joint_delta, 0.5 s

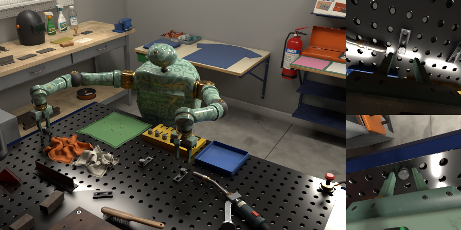R joints 114 69 -93 67 -128 116 -116, 551 -562 25, -1 -1 -100, -97 26 0, 42. L joints 114 30 -81 55 136 -131 57, 673 280 97, 0 -1 -100, -27 -96 1, 50. Torso joints 169. Base. Camera 1964 664 1026, -84 -28 -47, -32 95 1

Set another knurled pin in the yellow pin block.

R486505506508508482513500 B500500500
